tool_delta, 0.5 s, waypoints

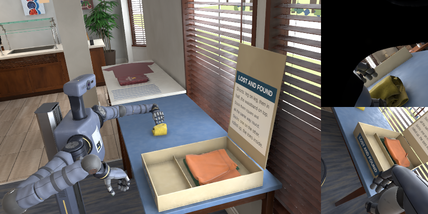R -253 760 974, 0 100 0, 61 0 79, 26, tips 15 26 124, 21 67 125, 4 68 125, -12 67 122, -28 70 109. L -97 884 1844, 15 62 -77, -11 78 61, 54, tips 15 -14 126, 21 -83 128, 4 -85 128, -15 -85 124, -30 -83 111. Base. Camera 938, -3 38 93, 100 9 0

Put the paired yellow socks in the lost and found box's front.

R500500500500500500501t500499500i500500500m500501500r500500500l500500500 L501503494496501500530t500518498i499486497m500488497r502488497l503486496 B500500500
